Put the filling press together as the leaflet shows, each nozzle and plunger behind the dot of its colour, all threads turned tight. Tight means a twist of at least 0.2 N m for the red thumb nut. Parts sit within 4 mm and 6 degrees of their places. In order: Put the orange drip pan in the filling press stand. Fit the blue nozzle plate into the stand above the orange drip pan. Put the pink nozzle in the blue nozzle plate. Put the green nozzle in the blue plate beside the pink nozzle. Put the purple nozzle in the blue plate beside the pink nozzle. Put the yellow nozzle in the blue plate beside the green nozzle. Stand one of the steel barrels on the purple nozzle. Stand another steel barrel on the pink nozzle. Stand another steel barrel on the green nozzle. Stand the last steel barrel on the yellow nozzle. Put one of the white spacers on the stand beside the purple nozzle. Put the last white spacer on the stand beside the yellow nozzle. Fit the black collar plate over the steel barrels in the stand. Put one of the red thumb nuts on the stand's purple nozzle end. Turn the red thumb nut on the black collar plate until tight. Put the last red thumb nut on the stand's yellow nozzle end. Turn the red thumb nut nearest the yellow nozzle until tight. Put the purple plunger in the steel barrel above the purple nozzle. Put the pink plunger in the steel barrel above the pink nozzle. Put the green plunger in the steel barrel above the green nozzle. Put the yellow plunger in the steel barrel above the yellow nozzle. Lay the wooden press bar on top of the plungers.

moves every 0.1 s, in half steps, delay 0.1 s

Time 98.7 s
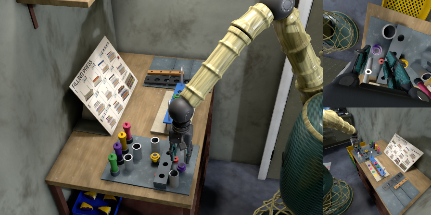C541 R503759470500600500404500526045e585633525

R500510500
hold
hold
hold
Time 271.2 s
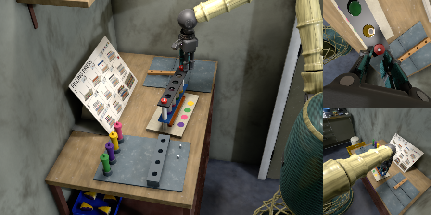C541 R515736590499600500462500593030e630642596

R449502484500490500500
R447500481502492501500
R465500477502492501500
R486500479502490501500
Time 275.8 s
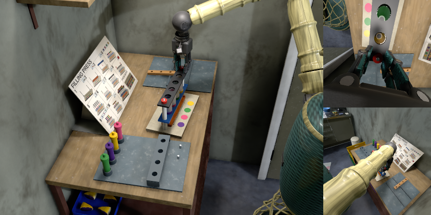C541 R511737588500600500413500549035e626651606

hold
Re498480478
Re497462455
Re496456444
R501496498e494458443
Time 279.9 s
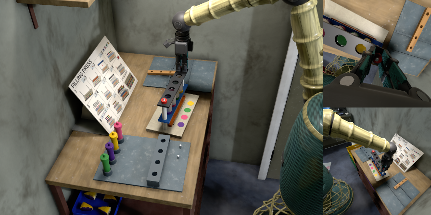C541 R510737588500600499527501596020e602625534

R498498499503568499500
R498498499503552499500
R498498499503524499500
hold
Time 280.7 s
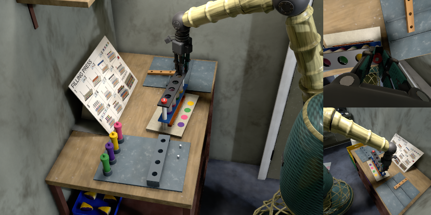C541 R510737588500600499570501571025e596627522

hold
R500500500500494500500
R502500501500462500500
R502500501500426500500
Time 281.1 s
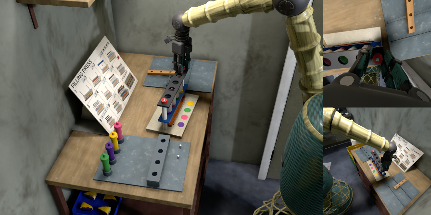C541 R510737587500600499570501572034e596627522

R502500501500412500500
R500500500500410500500
R498498499500410500500
R501498498500410500500
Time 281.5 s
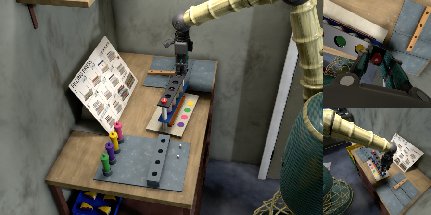C541 R510737588500600499514501599034e604625538

R503500499500410500500e536506576
R500500500500410500500
R498500499500410500500
R500500500500410500500
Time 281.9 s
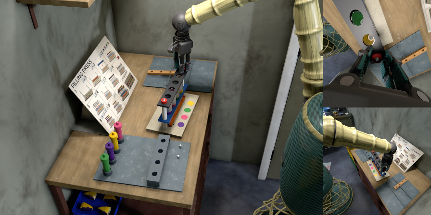C541 R510737588500600500447500585034e612626555

R500500500500410500500
R501500498498416499500
R501500498498448499500
hold
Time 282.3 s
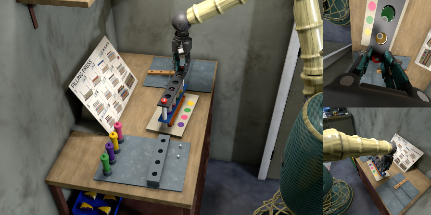C541 R510737588500600500408500539034e619631573

hold
hold
hold
R500500500499500502479
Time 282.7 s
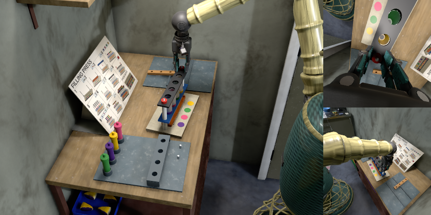C541 R510737587500600500403500525034e619632575

hold
hold
hold
R500500500501516498500
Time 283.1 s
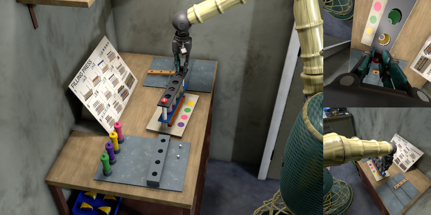C541 R510737588500600499403500525022e620632575

R500500500501544498500
R500498500500562500500
R500498500500568500500
R500498500501568498500
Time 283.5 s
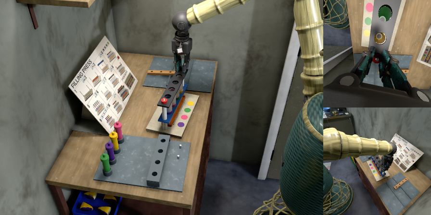C541 R510737588500600499414500551022e617629569

R500498500501568498500
R500498500503568499500
R500498500503568499500
R500498500503568499500
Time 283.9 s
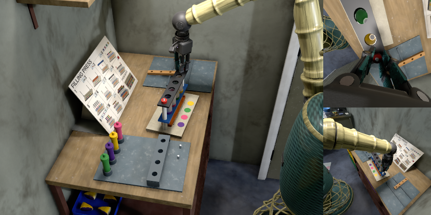C541 R510737588500600499446501584022e612626555

R500498500501568498500e466494428
R500498500501568498500
R498498499503568499500
R498498499503566499500
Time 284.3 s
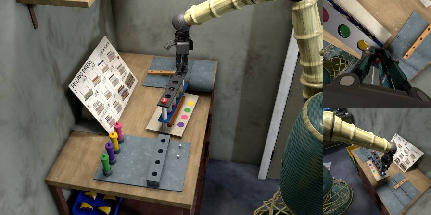C541 R510738588500600499502501600022e606625541

R498498499503566499500
R500498500503568499500
R500498500500568500500
R498498499500552500500
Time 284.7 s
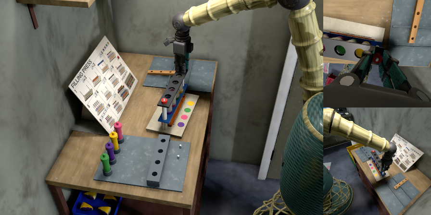C541 R510738588500600499551501586021e599626527

R498498499503524499500
hold
hold
R498498499500498500512
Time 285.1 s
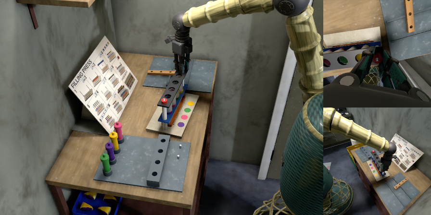C541 R510738588500600500571500571021e596627521

hold
hold
hold
R502500501500492500500
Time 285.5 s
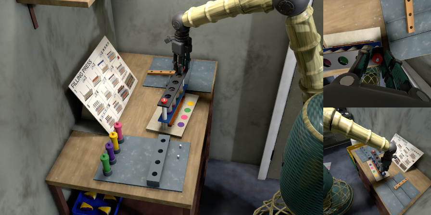C541 R510737588500600500570501571034e596627522

R502500501500460500500
R500500500500428500500
R502500501500412500500
R502500501500408500500e539494575
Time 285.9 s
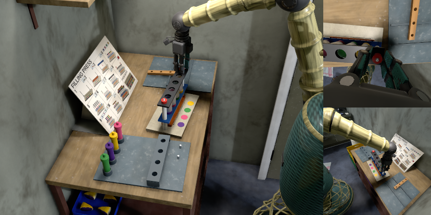C541 R510737588500600500547500588034e600626529

R501498498500410500500
R499498497500410500500
R500500500500410500500
R499500502500410500500
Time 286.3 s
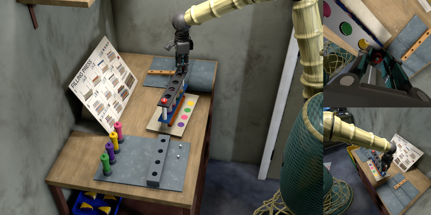C541 R510737587500600500479500598034e609625546

R500500500500410500500
R501500498500410500500
R501500498498410499500
R500500500498416499500
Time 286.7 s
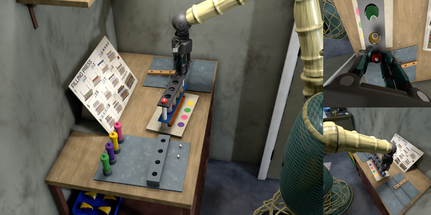C541 R510737588500600500426500568034e616628564

R500500500500450500500
R501500498500484500500
R500498496
hold
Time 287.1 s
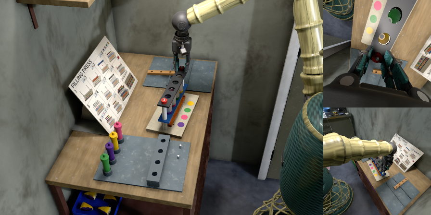C541 R510737588500600500403500525034e619632575

R500500500500500500479
hold
hold
hold
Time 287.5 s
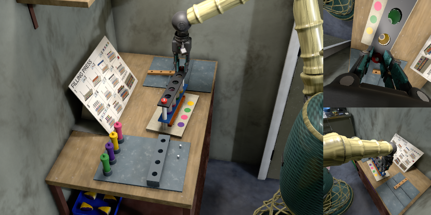C541 R510737588500600500403500525022e619632575

R500498500500506500500
R500498500500530500500
R500498500500556500500
R500498500502566501500
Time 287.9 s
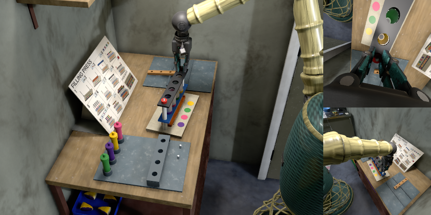C541 R510737588500600499406500534021e619631573

R500498500502568501500
R500498500500568500500
R500498500501568498500
R500498500501570498500
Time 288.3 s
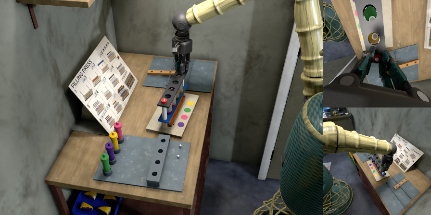C541 R510737588499600499434500575021e615627561

R498498499503566499500
R500500500500496500500
hold
hold
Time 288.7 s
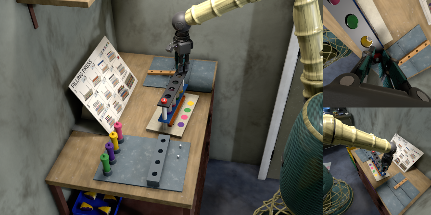C541 R510737587500600500460500592021e611626552

hold
R500500500500498500500
hold
R500500500500508500500
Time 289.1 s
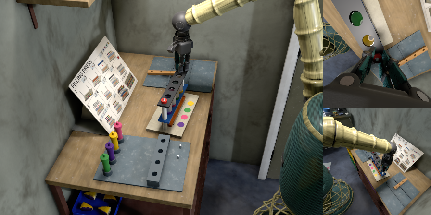C541 R510737588500600499456501590020e612626554

R500500500500522500500
R500500500500522500500
hold
hold
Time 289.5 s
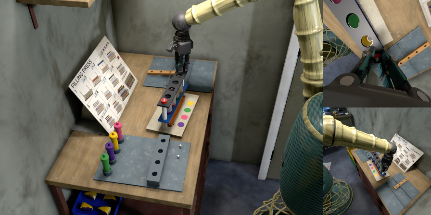C541 R510737588500600499464501593020e611625552

hold
R500500500500516500500
R500500500500526500500
R500500500501520498500
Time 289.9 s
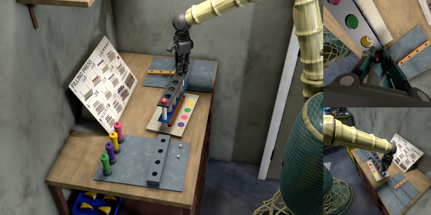C541 R510737588499600499469501595020e610625550

hold
R500500500500504500500
hold
R500500500500502500513
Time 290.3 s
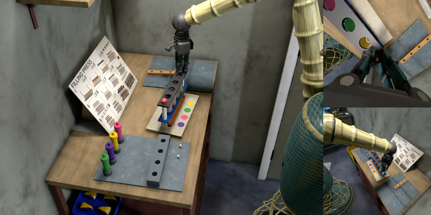C541 R510738588500600499477501597020e609625548

hold
hold
hold
R501498498
hold
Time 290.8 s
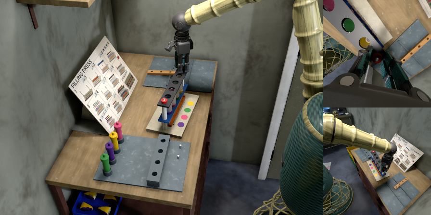C541 R510738588500600499478501597034e609625548

hold
hold
R500476500
R499456497
R496454491
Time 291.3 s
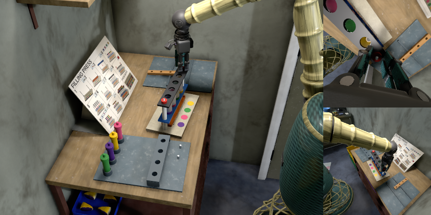C541 R510734588500600499478501597034e610625548

R487468482
R467490460
R451508435500498500500
R440514421500496500500
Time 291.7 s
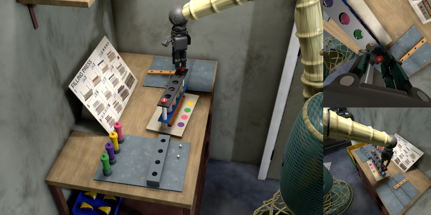C541 R505729581500600499477501597034e610624544

R437512414500496500514
R437514414500496500500
R435514413499496502500
R436516412499494502500e448518457
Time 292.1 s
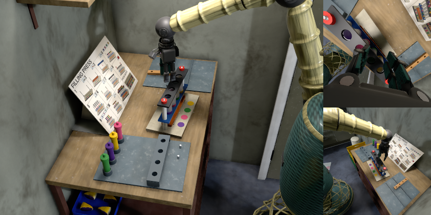C541 R493732565500600499475501597048e599627536

R437514414499492502500
R437514414500490500500
R435516413499488502500
R434516415499484502500
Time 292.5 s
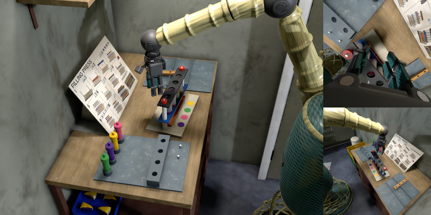C541 R477735543501600500468500595048e588631526

R436514416499482502500
R437514414499480502500
R437514414499480502500
R435514413500480500500
